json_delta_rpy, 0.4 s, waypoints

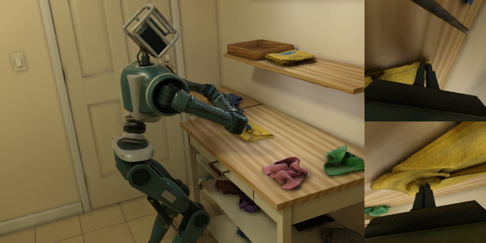R 501 -75 818, 63 -22 -74, 31 95 -1, 3. L 545 183 810, 66 0 -75, 75 -2 66, 6. Base. Camera -390 -1686 1524, 30 89 -33, 93 -35 -9

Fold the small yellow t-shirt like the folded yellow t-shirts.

{"right": {"rotation": {"roll": 0.0, "pitch": 0.0, "yaw": -0.1}, "grip": 0.00}, "left": {"position": {"x": 5.0, "y": 0.0, "z": 6.9}, "rotation": {"roll": -0.5, "pitch": 10.3, "yaw": 0.4}, "grip": 0.23}}
